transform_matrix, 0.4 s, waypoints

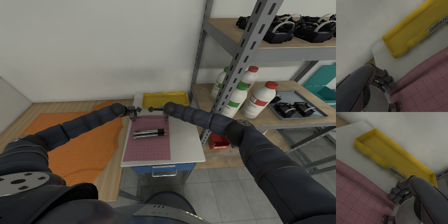R 603 130 24, -2 5 -100, 97 23 -1, 34, tips 15 23 125, 21 71 126, 4 71 125, -13 72 122, -28 73 110. L 552 342 24, 1 -5 -100, -97 -23 1, 29, tips 15 -25 124, 21 -69 125, 4 -69 126, -13 -70 121, -28 -71 110. Base. Camera 127 16 633, 65 13 -75, 20 -98 0
right matrix: -0.231 0.973 -0.018 0.603 0.972 0.231 0.045 0.130 0.048 -0.007 -0.999 0.024; gripper: 0.034; thumb: 0.015 0.023 0.125; index: 0.021 0.071 0.126; middle: 0.004 0.071 0.125; ring: -0.013 0.072 0.122; little: -0.028 0.073 0.110
left matrix: 0.228 -0.974 0.007 0.552 -0.972 -0.228 -0.052 0.342 0.052 0.005 -0.999 0.024; gripper: 0.029; thumb: 0.015 -0.025 0.124; index: 0.021 -0.069 0.125; middle: 0.004 -0.069 0.126; ring: -0.013 -0.070 0.121; little: -0.028 -0.071 0.110
base: 0.000 0.000 0.000

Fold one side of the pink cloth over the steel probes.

right matrix: -0.230 0.973 -0.016 0.603 0.972 0.230 0.046 0.129 0.048 -0.005 -0.999 0.014; gripper: 0.033; thumb: 0.015 0.022 0.124
left matrix: 0.229 -0.974 0.007 0.552 -0.972 -0.229 -0.051 0.342 0.051 0.004 -0.999 0.014; thumb: 0.015 -0.024 0.125; little: -0.027 -0.071 0.110
